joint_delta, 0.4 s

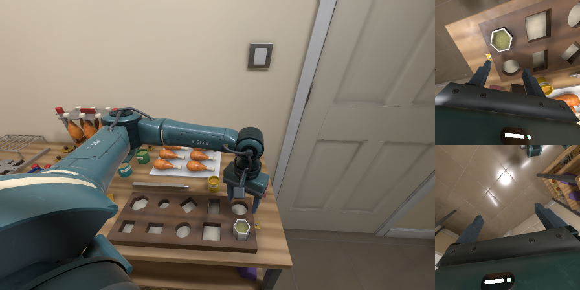R joints 143 81 -111 112 -70 115 -146, 330 -399 330, 0 0 -100, 0 100 0, 110. L joints 81 46 -88 113 -97 88 -111, 410 172 99, -1 0 -100, -4 100 0, 67. Torso joints 340. Base. Head 34 34. Camera 102 50 526, 68 46 -57, 56 -83 0

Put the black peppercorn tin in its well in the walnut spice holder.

L501477508304509494355500
